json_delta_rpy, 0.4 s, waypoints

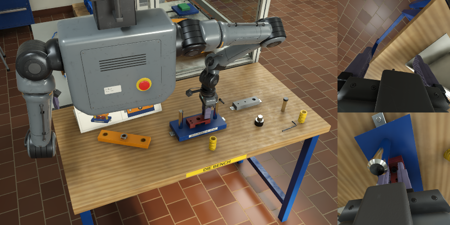R 224 -415 69, 0 0 -100, -100 6 0, 19. L 379 300 132, 0 0 -100, 63 -77 0, 94. Base. Camera -938 119 1144, 73 -22 -64, -29 -96 0

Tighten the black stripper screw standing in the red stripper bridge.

{"right": {"position": {"x": -0.1, "y": 0.1, "z": 0.1}, "rotation": {"roll": 0.0, "pitch": 0.0, "yaw": -6.5}, "grip": 0.00}}
